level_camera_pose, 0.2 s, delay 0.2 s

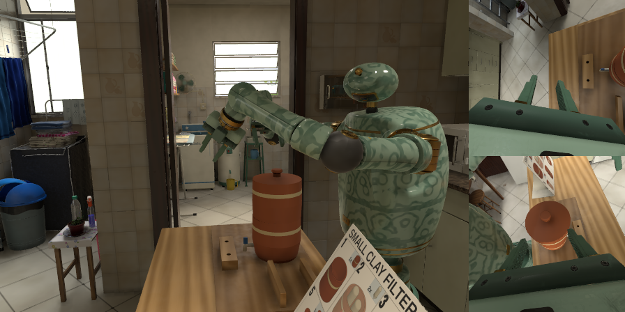R 121 163 1132, 9 71 -70, -99 0 -13, 80. L -77 162 954, -49 76 43, 80 59 -13, 39. Base. Camera 540, 0 18 98, 100 2 0
R530541533509571430401500487080 L481541488451576543580559487039 B500500500

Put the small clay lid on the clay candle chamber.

done
